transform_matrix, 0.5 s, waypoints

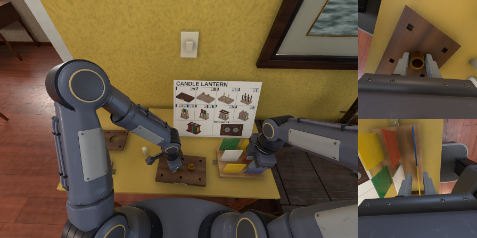R 307 -265 954, 0 0 -100, -100 0 0, 22. L 321 46 844, 0 0 -100, 91 41 0, 35. Base. Camera 48 3 1528, 62 3 -78, 5 -100 0
right matrix: 0.003 -1.000 -0.002 0.307 -1.000 -0.003 0.003 -0.265 -0.003 0.002 -1.000 0.954; gripper: 0.022
left matrix: -0.412 0.911 0.000 0.321 0.911 0.412 -0.002 0.046 -0.002 0.000 -1.000 0.844; gripper: 0.035
base: 0.000 0.000 0.000

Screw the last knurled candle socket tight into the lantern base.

right matrix: 0.003 -1.000 -0.002 0.308 -1.000 -0.003 0.004 -0.265 -0.004 0.002 -1.000 0.954
left matrix: -0.997 -0.074 0.001 0.321 -0.074 0.997 0.000 0.046 -0.001 0.000 -1.000 0.843
